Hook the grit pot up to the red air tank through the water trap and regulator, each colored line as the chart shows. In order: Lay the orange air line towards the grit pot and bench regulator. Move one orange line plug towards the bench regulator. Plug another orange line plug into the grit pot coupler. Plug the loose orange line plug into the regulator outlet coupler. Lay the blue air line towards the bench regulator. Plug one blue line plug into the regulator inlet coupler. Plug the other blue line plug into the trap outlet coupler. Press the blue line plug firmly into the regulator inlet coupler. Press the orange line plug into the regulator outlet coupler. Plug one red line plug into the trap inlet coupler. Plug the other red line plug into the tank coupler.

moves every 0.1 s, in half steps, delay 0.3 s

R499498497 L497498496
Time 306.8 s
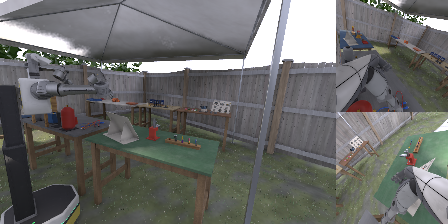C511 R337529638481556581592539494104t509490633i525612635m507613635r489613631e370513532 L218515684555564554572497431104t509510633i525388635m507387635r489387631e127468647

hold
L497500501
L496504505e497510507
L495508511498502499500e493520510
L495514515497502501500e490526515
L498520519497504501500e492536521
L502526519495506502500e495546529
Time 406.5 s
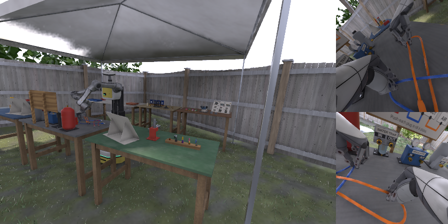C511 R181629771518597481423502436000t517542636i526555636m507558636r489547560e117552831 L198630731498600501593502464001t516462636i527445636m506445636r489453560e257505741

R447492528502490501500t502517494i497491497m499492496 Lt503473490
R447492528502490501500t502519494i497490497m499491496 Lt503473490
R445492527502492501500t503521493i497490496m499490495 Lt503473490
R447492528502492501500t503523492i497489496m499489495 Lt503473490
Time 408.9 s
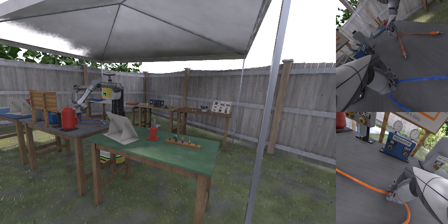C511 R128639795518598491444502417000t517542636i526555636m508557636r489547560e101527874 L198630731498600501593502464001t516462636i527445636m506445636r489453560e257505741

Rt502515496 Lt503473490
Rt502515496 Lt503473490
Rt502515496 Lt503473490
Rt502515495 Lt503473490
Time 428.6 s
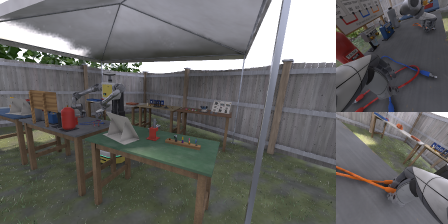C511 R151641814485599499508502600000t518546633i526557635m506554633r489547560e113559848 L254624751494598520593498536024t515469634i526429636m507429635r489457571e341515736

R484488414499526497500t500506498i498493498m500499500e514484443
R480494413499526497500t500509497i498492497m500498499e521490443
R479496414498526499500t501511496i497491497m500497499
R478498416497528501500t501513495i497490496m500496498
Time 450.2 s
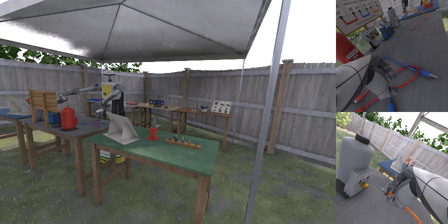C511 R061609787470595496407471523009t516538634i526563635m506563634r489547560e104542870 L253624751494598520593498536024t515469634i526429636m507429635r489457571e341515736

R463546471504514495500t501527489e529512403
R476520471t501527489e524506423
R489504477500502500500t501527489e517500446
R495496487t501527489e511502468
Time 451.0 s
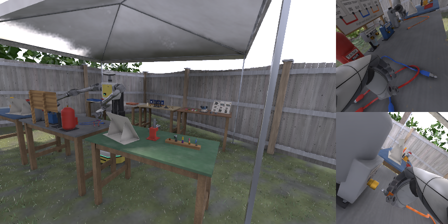C511 R047628780476597506412476540009t516538634i526563635m506563634r489547560e110544841 L253624751494598520593498536024t515469634i526429636m507429635r489457571e341515736

Rt501527489
Rt501527489
R502496501t501527489
R501496498503500499500t500527489
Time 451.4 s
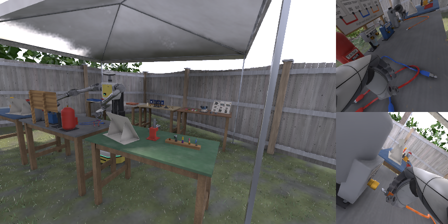C511 R047628780476597506411476540009t516538634i524563635m506563634r489547560e110545841 L253624751494598520593498536024t515469634i526429636m507429635r489457571e341515736

R500496491505502498500t500527489
R498496486508502497500t500527489
R496494485t500527489
R497496488503500499500t500527489e517498464
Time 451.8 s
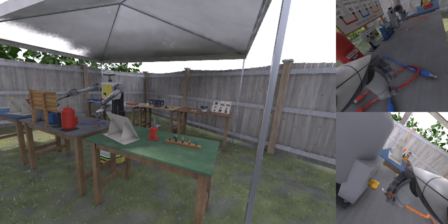C511 R047628780477597507411476539009t516538634i524563635m506563634r489547560e111545840 L253624752494598520593498536024t515469634i526429636m507429635r489457571e341515736

R497496492t500527489e514494467
R499496493t500527489
R499496493t499527489
R500496496t499527489
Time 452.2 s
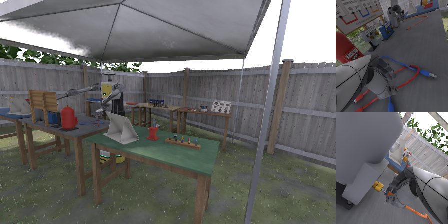C511 R046628776478597511411476539009t516538634i524563635m506563634r489547560e113545833 L253624751494598520593498536024t515469634i526429636m507429635r489457571e341515736

Rt499527489
Rt499527489
Rt499527489
Rt499527489
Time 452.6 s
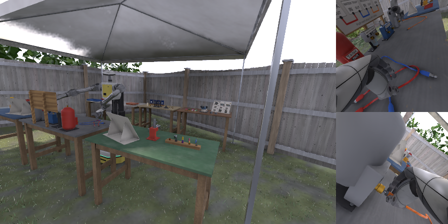C511 R045628776478597511411476539009t516538634i524563635m506563634r489547560e115544830 L253624752494598520593498536024t515469634i526429636m507429635r489457571e341515736

Rt499527489
Rt498527489
Rt498527489
Rt498527489
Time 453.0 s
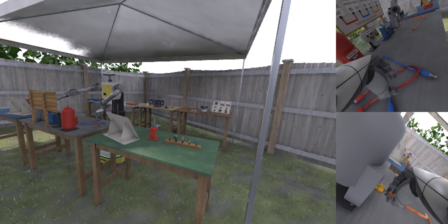C511 R045628775478597511411476539009t516538634i524563635m506563634r489547560e115544830 L253624751494598520593498536024t515469634i526429636m507429635r489457571e341515736

Rt498527489
Rt498527489
Rt498527489
Rt498527489
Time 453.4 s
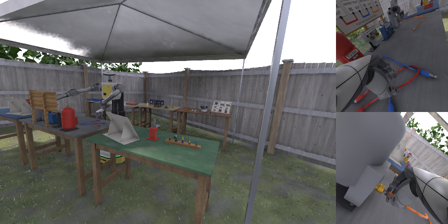C511 R045628775478597511411476539009t516538634i524563635m506563634r489547560e115544830 L253624751494598520593498536024t515469634i526429636m507429635r489457571e341515736

Rt497527489i499485495
Rt497527489
Rt497527489
Rt497527489
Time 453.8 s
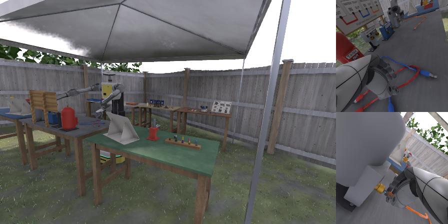C511 R045628775478597511411476539009t516538634i524563635m506563634r489547560e115544830 L253624751494598520593498536024t515469634i526429636m507429635r489457571e341515736

Rt497527489
Rt497527489
Rt497527489
Rt497527489
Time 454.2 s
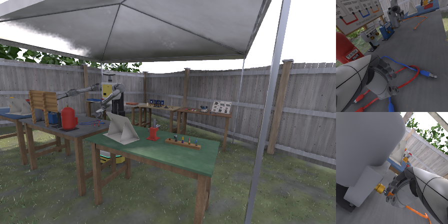C511 R045627776478597511411476539009t516538634i527562636m506563634r489547560e115544830 L253624752494598520593498536024t515469634i526429636m507429635r489457571e341515736

Rt497527489
Rt497527489i496485494
Rt497527489
Rt497527489
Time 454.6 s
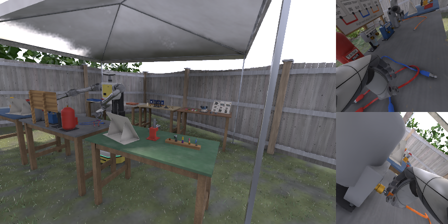C511 R045627776478597511411476539009t516538634i527562636m506563634r489547560e115544830 L253624752494598520593498536024t515469634i526429636m507429635r489457571e341515736

Rt497527489
Rt497527489
Rt497527489
Rt496527489m500489495
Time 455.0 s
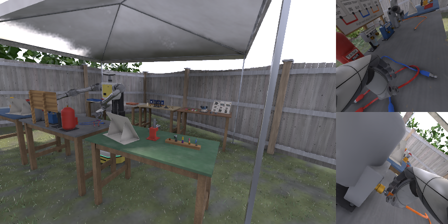C511 R045628775478597511411476539009t516538634i525563636m506563634r489547560e115544830 L253624751494598520593498536024t515469634i526429636m507429635r489457571e341515736

Rt496527489
Rt496527489
R502498496t496527489
R500498491499502502500t496527489
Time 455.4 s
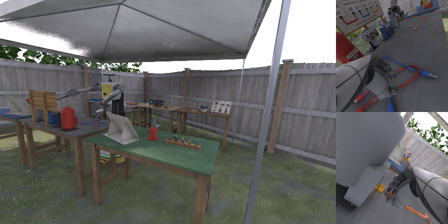C511 R045627775478597511411476539009t516538634i525563636m506563634r489547560e115544830 L253624751494598520593498536024t515469634i526429636m507429635r489457571e341515736

R498498486t496527489
R495500482500502500500t496527489
R496498480t496527489
R495498478t496528488i498487494m500490495
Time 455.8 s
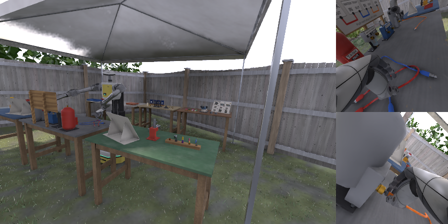C511 R045628774478597511412475540009t516537634i525562636m507563634r489547560e116545829 L253624752494598520593498536024t515469634i526429636m507429635r489457571e341515736

R494500480t496528488
R498500486t496528489i498487495m500491496
Rt503529488i498487495m499491496
R503498495t503529488
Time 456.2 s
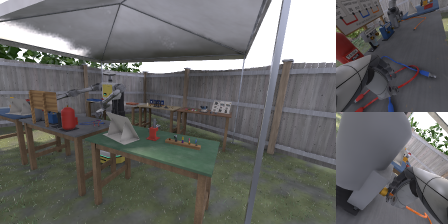C511 R044628773478597512412475541009t516536634i525561635m507561634r489547560e120546822 L254624752494598520593498535024t515469634i526429636m507429635r489457571e341515736

R504498500t503529488e493494505
R507500503t503529488e492492507
R507498503t503529488
R507498503t503528489m499490495
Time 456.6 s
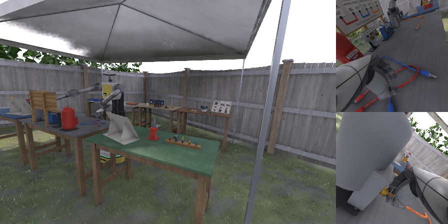C511 R044628773478597512412475541009t516537634i525561635m507561634r489547560e120546822 L254624752494598520593498536024t515469634i526429636m507429635r489457571e341515736

Rt503528489i498485494
Rt503527489
Rt503527489
Rt503527489
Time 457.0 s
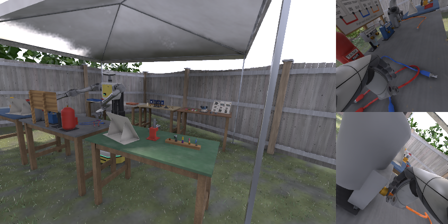C511 R044628773478597511412475541009t516538634i525562635m507562634r489547560e118544824 L253624751494598520593498536024t515469634i526429636m507429635r489457571e341515736

Rt503527489
Rt503527489
Rt503527489
Rt503527489
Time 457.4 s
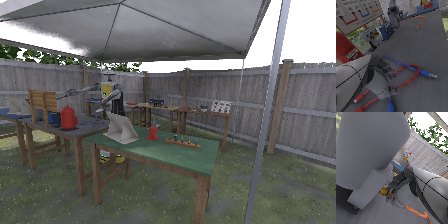C511 R044628773478597511412475541008t516537634i526562635m507562634r489547560e118544824 L253624751494598520593498536024t515469634i526429636m507429635r489457571e341515736

Rt503527489
Rt503527489i496484494
Rt503527489
Rt503527489
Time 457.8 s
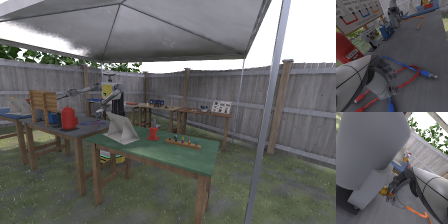C511 R044628773478597511412475541008t516537634i526562635m507562634r489547560e118544824 L253624751494598520593498536024t515469634i526429636m507429635r489457571e341515736

Rt503527489
Rt503527489i498484493
Rt503527489
Rt503527489
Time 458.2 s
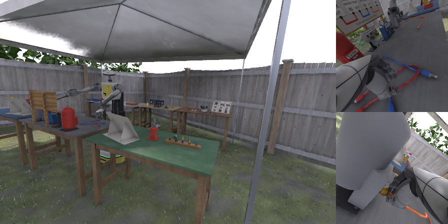C511 R044628773478597511412475541009t516538634i525562636m507562634r489547560e118544825 L253624751494598520593498536024t515469634i526429636m507429635r489457571e341515736

Rt503527489
Rt503527489
Rt503527489
Rt503527489
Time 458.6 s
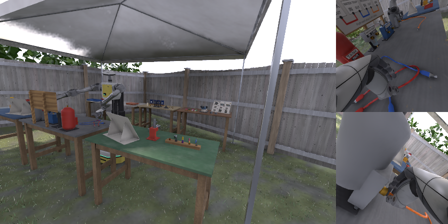C511 R044628773478597511412475541009t516537634i526562635m507562634r489547560e118544825 L253624751494598520593498536024t515469634i526429636m507429635r489457571e341515736

Rt503527489
Rt503527489
Rt503527489
Rt503527489
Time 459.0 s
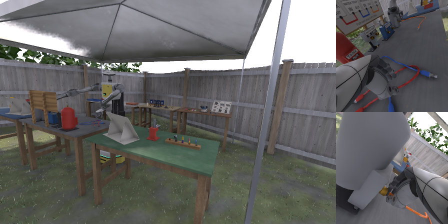C511 R044628773478597511412475541009t516537634i526562635m507562634r489547560e118544825 L253624751494598520593498536024t515469634i526429636m507429635r489457571e341515736

Rt503527489
Rt503527489
Rt503527489
Rt503527489
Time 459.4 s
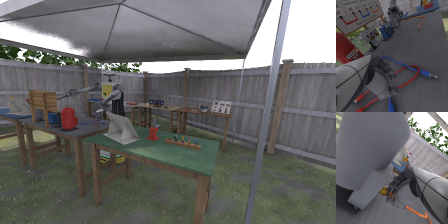C511 R044628773478597511412475541009t516537634i526562635m507562634r489547560e118544825 L253624751494598520593498536024t515469634i526429636m507429635r489457571e341515736

Rt503527489
Rt503527489
Rt504527489
Rt504527489i497483493
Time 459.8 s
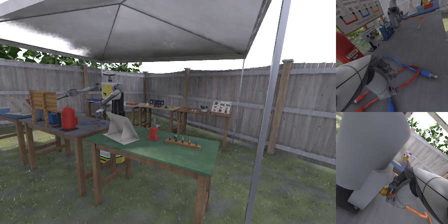C511 R044628773478597511412475541009t516537634i526562635m507562634r489547560e118544825 L253624751494598520593498536024t515469634i526429636m507429635r489457571e341515736

Rt504527489
Rt504527489
Rt504527489
Rt504527489
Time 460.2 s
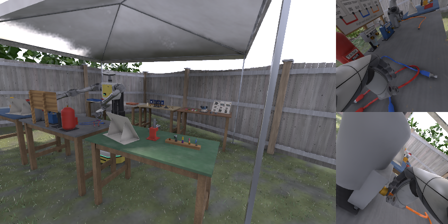C511 R044628773478597511412475541008t516537634i526562635m507562634r489547560e118544825 L253624751494598520593498536024t515469634i526429636m507429635r489457571e341515736

Rt504527489
Rt504527489
Rt504527489
Rt504527489
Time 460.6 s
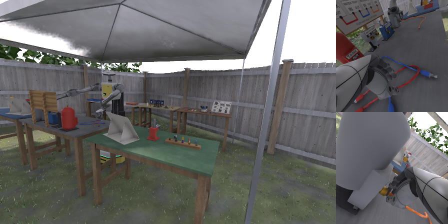C511 R044628773478597511412475541008t516537634i526562635m507562634r489547560e118544825 L253624751494598520593498536024t515469634i526429636m507429635r489457571e341515736

Rt504527489
Rt504527489
Rt504527489
Rt504527489
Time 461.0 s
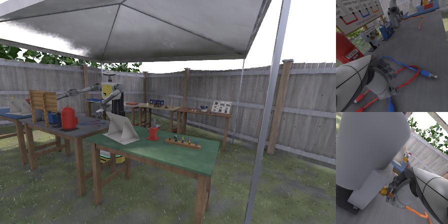C511 R044628773478597511412475541008t516537634i526562635m507562634r489547560e118544825 L253624751494598520593498536024t515469634i526429636m507429635r489457571e341515736

Rt504527489
Rt504527489
Rt503518494i497489496m499493497
R504500502t501504499i499497499m500498499
Rt500499500i501500500m500501500
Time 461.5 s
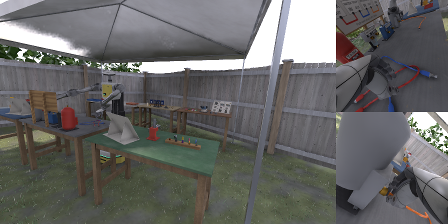C511 R044628773478597511412475541008t516537634i526562635m507562634r489547560e118544825 L253624751494598520593498536024t515469634i526429636m507429635r489457571e341515736

R504500502i501501500
R505494503i500501500m500501500
R511474505t500499500m500501500
R520450510497498501500t499496500i500503500m500503500
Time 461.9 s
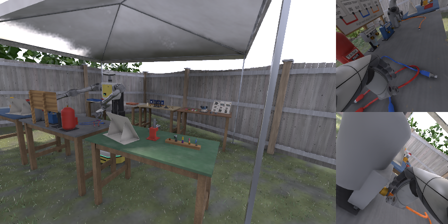C511 R044628773478597511412475541011t516536634i526563636m507563634r489547560e118544824 L254624751494598520593498536024t515469634i526429636m507429635r489457571e341515736

R532424517496494503500i500505499m500505500r500498504
R540406524496486505500m500504501r500499506
R547400527495478506500r500499506
R549404528491472509500r500499506
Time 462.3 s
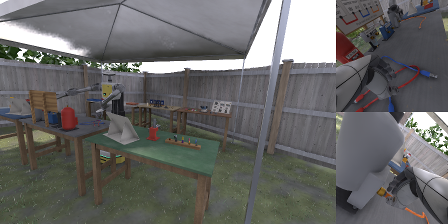C511 R046623773477597510412475540014t516534634i526565636m507565634r489547560e114540829 L253624751494598520593498536024t515469634i526429636m507429635r489457571e341515736

R549410528489468510500r500498505
R549414528489466508500
R549416528489466508500
R550422526490466506500m499501500
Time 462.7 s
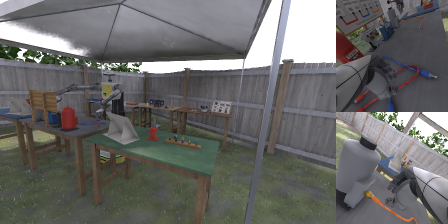C511 R055603778470595501408471528022t515532634i526570635m507569635r489545568e104524849 L254624752494598520593498536024t515469634i526429636m507429635r489457571e341515736

R553434528493464505500
R555448529498462504500
R557466530503462504500
R559482530507462503500
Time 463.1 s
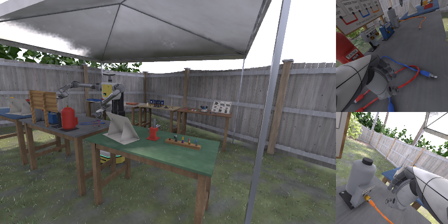C511 R065585783465593485406466507022t515532634i526570635m507569635r489543571e101510868 L253624752494598520593498536024t515469634i526429636m507429635r489457571e341515736

R561494530509464504500
R563498530511464505500
R563498530511464505500
R563498530511464505500
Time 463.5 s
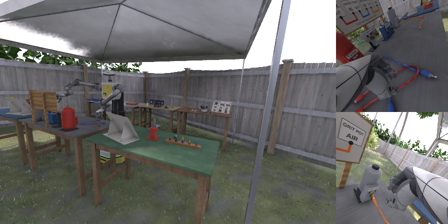C511 R077578788467592477409463480022t515532634i526570635m506570635r489543571e102502882 L253624752494598520593498536024t515469634i526429636m507429635r489457571e341515736

R562502532511464505500
R560512531510464503500
R555530529510464498500
R550548524511464492500
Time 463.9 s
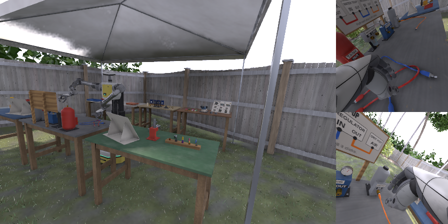C511 R090578794469592476420461454022t515532634i526570635m506570635r489543571e105497892 L253624751494598520593498536024t515469634i526429636m507429635r489457571e341515736

R544568524511466486500
R539582521511470481500
R535588519513472477500
R534590517515472478500
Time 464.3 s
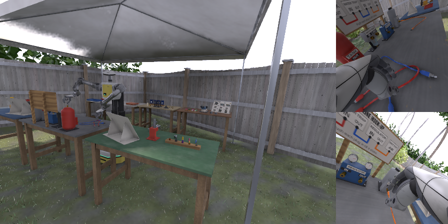C511 R103584800476594476435466432022t515532634i526570635m506570635r489543571e107495898 L253624752494598520593498536024t515469634i526429636m507429635r489457571e341515736

R534590517515472478500
R534588517517474479500
R531578515515478483500
R525562512512482488500
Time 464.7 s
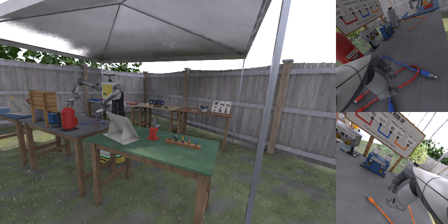C511 R111603804495598483449483416022t515532634i526570635m506570635r489543571e105500896 L253624751494598520593498536024t515469634i526429636m507429635r489457571e341515736

R518542509509486491500e492516465
R513524506505492494500
R507510503
R505504503
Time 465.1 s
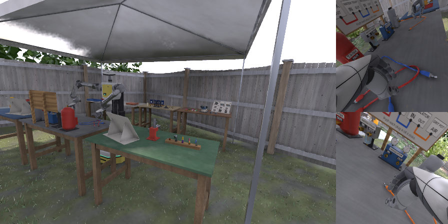C511 R118621807509599494462498407022t515532634i526570635m506570635r489543571e103507890 L253624751494598520593498536024t515469634i526429636m507429635r489457571e341515736

R502500501500500500500
R502498501
hold
hold
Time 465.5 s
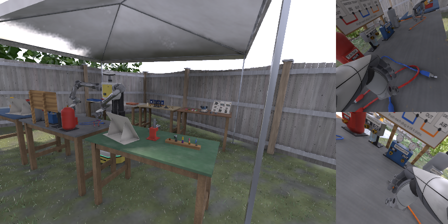C511 R120624808512599497466501406022t515532634i526570635m506570635r489543571e102508887 L253624751494598520593498536024t515469634i526429636m507429635r489457571e341515736

R497498492500506500500t500498500i500502500m500502500
R491498482500514500500
R484498468500522500500
R480498459500530500500
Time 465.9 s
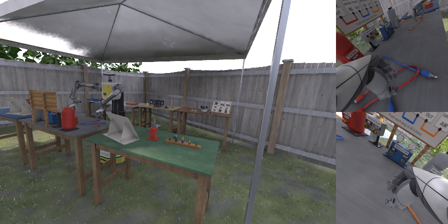C511 R120624808512599497466502406022t515532634i526570635m506570635r489543571e102508887 L253624751494598520593498536024t515469634i526429636m507429635r489457571e341515736

R476498453500534500500
R474498452500534500500
R478498458501528503500
R484496468501524503500
